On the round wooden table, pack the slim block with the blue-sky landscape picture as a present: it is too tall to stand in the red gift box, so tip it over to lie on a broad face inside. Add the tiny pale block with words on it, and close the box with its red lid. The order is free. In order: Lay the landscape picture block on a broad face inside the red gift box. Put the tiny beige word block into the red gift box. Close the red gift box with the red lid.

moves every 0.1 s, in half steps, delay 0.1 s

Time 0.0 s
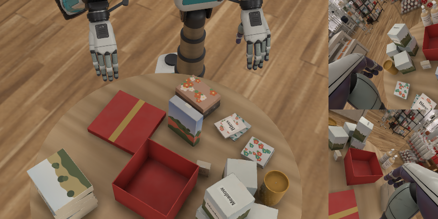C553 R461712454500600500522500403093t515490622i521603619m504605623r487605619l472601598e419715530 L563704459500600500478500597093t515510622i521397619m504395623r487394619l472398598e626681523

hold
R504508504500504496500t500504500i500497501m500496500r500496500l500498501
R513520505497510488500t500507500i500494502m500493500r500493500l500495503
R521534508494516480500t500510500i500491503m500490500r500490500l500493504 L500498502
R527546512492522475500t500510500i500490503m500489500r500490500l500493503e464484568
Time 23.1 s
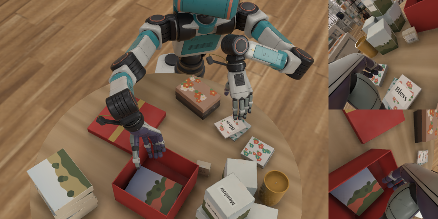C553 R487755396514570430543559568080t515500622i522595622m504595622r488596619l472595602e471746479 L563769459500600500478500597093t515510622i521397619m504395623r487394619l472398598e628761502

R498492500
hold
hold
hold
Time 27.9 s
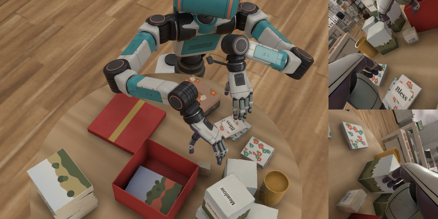C553 R536768407488591460596500471080t515500622i522595622m504595622r488596619l472595602e462755480 L563769459500600500478500597093t515510622i521397619m504395623r487394619l472398598e628761502

hold
hold
hold
hold
R500514500t500502500i499498501m500498501r500498500l500499501
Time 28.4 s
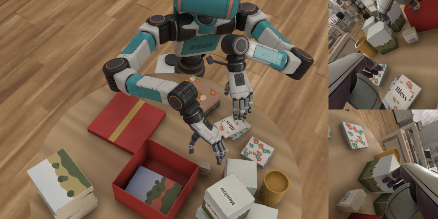C553 R536768407488591460596500471080t515500622i522595622m504595622r488596619l472595602e461754480 L563769459500600500478500597093t515510622i521397619m504395623r487394619l472398598e628761502

R500528500t500504500i499499500
R498542500t500511500i500495501m500496500r500498500
R500550500t500499500i500499500m501500500
R500552502t500497500
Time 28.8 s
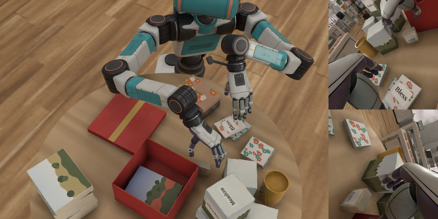C553 R536774407488591460596500471073t515505622i521593622m504593623r488594619l472594602e460757480 L563769459500600500478500597093t515510622i521397619m504395623r487394619l472398598e628761502

R498546502m500501500
R498540500e488512505
R500534500
R500524502
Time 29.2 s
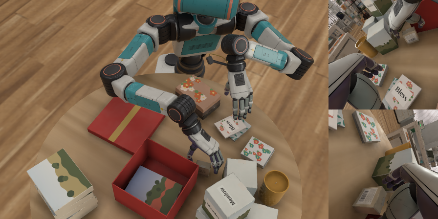C553 R536785407488591460596500471076t515502622i521593622m504593623r488594619l472594602e458762481 L563769459500600500478500597093t515510622i521397619m504395623r487394619l472398598e628761502

R500520502
R500510500
hold
hold
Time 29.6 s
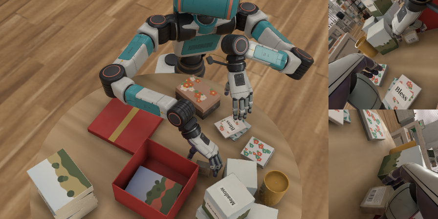C553 R536790407488591460596500471076t515502622i521593622m504593623r488594619l472594602e457764481 L563769459500600500478500597093t515510622i521397619m504395623r487394619l472398598e628761502

Rt500502500i500491501m500498500r500498500l500499501
Rt500506500i500488501m500495500r500495500l500496502
Rt500509500i500486501m500492500r500492500l500493503
Rt500511500i500488500m500490500r500490500l500491503
Ri500495500m500489500r500489500l500490503
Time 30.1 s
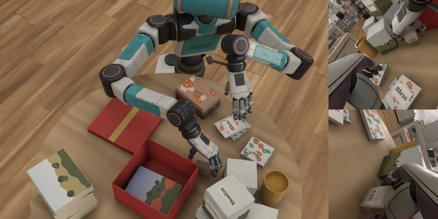C553 R536790407488591460596500471062t515507622i521581623m504588623r488589619l472590604e457764481 L563769459500600500478500597093t515510622i521397619m504395623r487394619l472398598e628761502

Rt500506500i500496500m500489500r500489500l500490502
Rt500495500i500499500m500499500r500492500l500492502 L500498502
Rt501510498i500489499m500499499r500495500
Rt502530492i500481497m500495498
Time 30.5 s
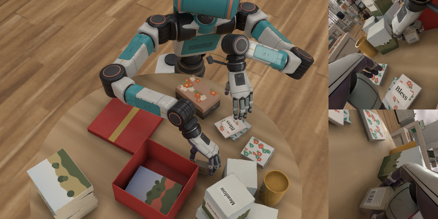C553 R536789407488591460596500471049t515513623i521576623m504577623r488576619l472577607e457764481 L563769459500600500478500597093t515510622i521397619m504395623r487394619l472398598e628761502

Rt504542485i499476494m500489497 L498498500
Rt504539486i499474493
Rt505542483i499466491m501484496r500497500l500497500
Rm501483496r500494500l500494500
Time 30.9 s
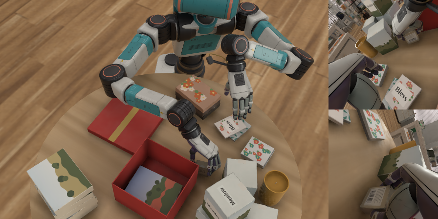C553 R536790407488591460596500471044t515517622i521576623m504577622r488574619l472575608e457764481 L563769459500600500478500597093t515510622i521397619m504395623r487394619l472398598e628761502

Rt505540483i498467491r500494500l500494500
Rt505537486i497472493m500486497
R502496502t504531491i497477495m499490498
R502480502t504524493i498481496m500492498
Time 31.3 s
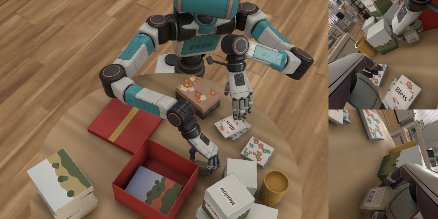C553 R536789407488591460596500471044t514516622i522574623m505576623r488567619l472569608e457764481 L563769459500600500478500598093t515510622i521397619m504395623r487394619l472398598e628761502

R500458502t503520495i498483497m500493498
R500438502t502516497i499485498m500494499
R500424500t501514497i499486498m500495499
R500412500t501516496i499484497
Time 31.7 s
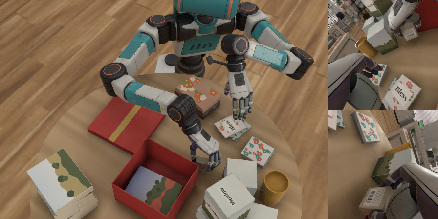C553 R536781407488591460596500471045t516515622i521575623m504575623r488567619l472569608e458760481 L563769459500600500478500597093t515510622i521397619m504395623r487394619l472398598e628761502

R500400502t501520495i499483497m500495499e522448500
R498396500t501525494i500480497m500493499
R490400497t502529492i500478496m500492498
R466420485t502530491i499477495
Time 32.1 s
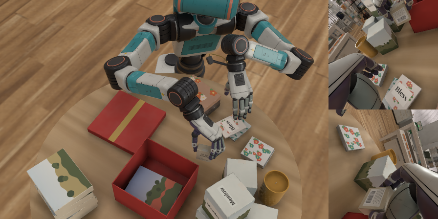C553 R536760407488591460596500471045t516515622i521574623m504575623r488567619l472569608e464750480 L563769459500600500478500597093t515510622i521397619m504395623r487394619l472398598e628761502

R439444474t502528493i499480496
R420480465t501525493i499481496m501493498
R414508460t501524494i500482497m501494499
R416524458t501523495i500483497e480510506 L500500500
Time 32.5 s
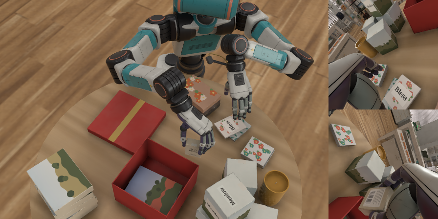C553 R523748402488591460596500471045t516514622i521574623m504575623r488567619l472569608e465745481 L563769459500600500478500598093t515510622i521397619m504395623r487394619l472398598e627761502

R424522463t501522495 L502500500
R431518468t502520495i499483497m500494498
R439520472t502520496
R445514475t502519496i499484497
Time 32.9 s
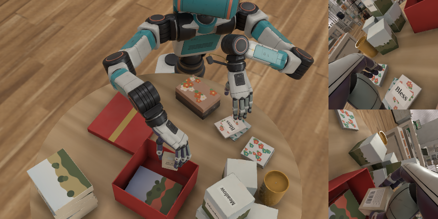C553 R506753393488591460596500471045t515515622i522574623m504575623r488567619l472569608e462747481 L563769459500600500478500597093t515510622i521397619m504395623r487394619l472398598e628761502

R454510480t502521496i499483497
R464508485t502523495i499483497
R473506488t502525494i499482497m500494499
R484502496t502526493i499481496
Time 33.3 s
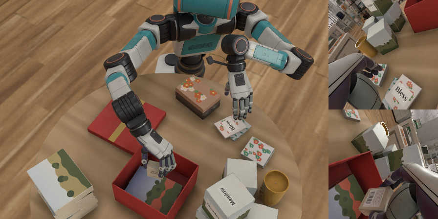C553 R496756388488591460596500471045t515514623i521573623m504575623r488567619l472569608e463748481 L563769459500600500478500597093t515510622i521397619m504395623r487394619l472398598e628761502

hold
R500498500498500502500t502525494
hold
R500500502
